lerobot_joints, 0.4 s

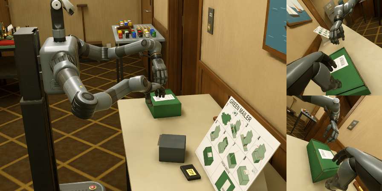R joints 23 71 -41 132 49 -31 20, 519 -99 925, 24 27 -93, 61 70 37, 60, tips 17 9 123, 27 85 124, 6 84 125, -16 85 121. L joints 43 50 -30 101 92 -77 -32, 577 128 944, -4 -7 -100, -23 97 -6, 41, tips 17 -19 125, 26 -77 125, 6 -76 126, -15 -73 122. Torso joints 619. Base. Camera 240 -1782 1605, 12 93 -36, 99 -14 -2
{"right_j1.pos": 23.0, "right_j2.pos": 71.3, "right_j3.pos": -41.0, "right_j4.pos": 131.9, "right_j5.pos": 49.3, "right_j6.pos": -30.8, "right_j7.pos": 19.7, "right_grip.pos": 62, "right_thumb_x.pos": 16.7, "right_thumb_y.pos": 8.6, "right_thumb_z.pos": 123.4, "right_index_x.pos": 27.0, "right_index_y.pos": 84.9, "right_index_z.pos": 124.4, "right_middle_x.pos": 5.6, "right_middle_y.pos": 84.3, "right_middle_z.pos": 125.0, "right_ring_x.pos": -16.0, "right_ring_y.pos": 84.8, "right_ring_z.pos": 121.2, "left_j1.pos": 43.0, "left_j2.pos": 50.4, "left_j3.pos": -29.5, "left_j4.pos": 100.8, "left_j5.pos": 91.6, "left_j6.pos": -76.6, "left_j7.pos": -32.3, "left_grip.pos": 43, "left_thumb_x.pos": 16.5, "left_thumb_y.pos": -19.1, "left_thumb_z.pos": 124.9, "left_index_x.pos": 26.3, "left_index_y.pos": -77.0, "left_index_z.pos": 125.4, "left_middle_x.pos": 5.6, "left_middle_y.pos": -75.9, "left_middle_z.pos": 125.8, "left_ring_x.pos": -14.9, "left_ring_y.pos": -72.9, "left_ring_z.pos": 122.2, "t1.pos": 618.7, "forward.pos": 0.0, "left.pos": 0.0, "turn_left.pos": 0.0}

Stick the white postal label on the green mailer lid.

{"right_j1.pos": 30.5, "right_j2.pos": 81.5, "right_j3.pos": -39.5, "right_j4.pos": 133.2, "right_j5.pos": 70.0, "right_j6.pos": -32.3, "right_j7.pos": 11.0, "right_grip.pos": 62, "right_thumb_x.pos": 16.8, "right_thumb_y.pos": 8.7, "right_thumb_z.pos": 123.4, "right_index_x.pos": 27.4, "right_index_y.pos": 85.0, "right_index_z.pos": 124.4, "right_middle_x.pos": 5.6, "right_middle_y.pos": 84.2, "right_middle_z.pos": 125.0, "right_ring_x.pos": -16.1, "right_ring_y.pos": 84.2, "right_ring_z.pos": 121.3, "left_j1.pos": 26.6, "left_j2.pos": 64.3, "left_j3.pos": -14.7, "left_j4.pos": 114.8, "left_j5.pos": 98.5, "left_j6.pos": -71.5, "left_j7.pos": -31.7, "left_grip.pos": 62, "left_thumb_x.pos": 16.5, "left_thumb_y.pos": -8.7, "left_thumb_z.pos": 123.3, "left_index_x.pos": 27.5, "left_index_y.pos": -84.7, "left_index_z.pos": 124.4, "left_middle_x.pos": 5.6, "left_middle_y.pos": -85.0, "left_middle_z.pos": 124.5, "left_ring_x.pos": -16.3, "left_ring_y.pos": -85.0, "left_ring_z.pos": 120.9, "t1.pos": 618.2, "forward.pos": 0.1, "left.pos": 0.0, "turn_left.pos": -0.1}
